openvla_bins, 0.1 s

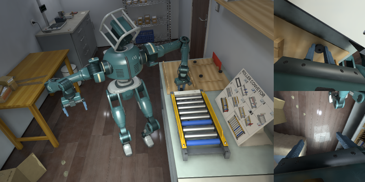R -385 128 1178, 12 79 61, 92 -31 22, 110. L 362 -16 1509, 7 68 73, -96 24 -13, 29. Base. Camera 972, -12 -79 -61

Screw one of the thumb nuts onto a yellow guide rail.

128 128 128 128 128 128 255 127 119 121 128 128 128 0 128 128 128
